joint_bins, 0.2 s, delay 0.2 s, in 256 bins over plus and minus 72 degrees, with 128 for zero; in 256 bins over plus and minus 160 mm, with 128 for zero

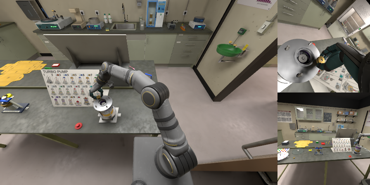R joints -24 44 29 62 19 65 -77, 391 428 198, -2 5 -100, -40 91 5, 21, tips 13 23 104, 20 56 105, 5 56 105. Torso joints 570. Base. Head 0 50. Camera 17 160 688, 64 0 -77, 0 -100 0

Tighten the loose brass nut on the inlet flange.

111 112 111 148 118 101 174 17 128 128 128 128 128 128 128 128 128 128 128 128 128 128 128
